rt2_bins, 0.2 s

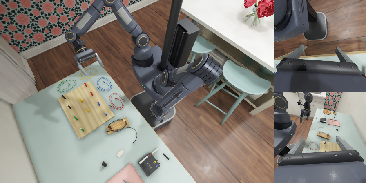R 462 -59 322, -14 86 -49, 94 28 21, 110. L 209 294 102, -23 -23 -95, 15 95 -26, 110. Camera 507 564 1043, -24 -44 -87, -88 48 0

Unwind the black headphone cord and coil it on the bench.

0 128 128 128 128 128 128 0 133 134 115 123 117 33 0
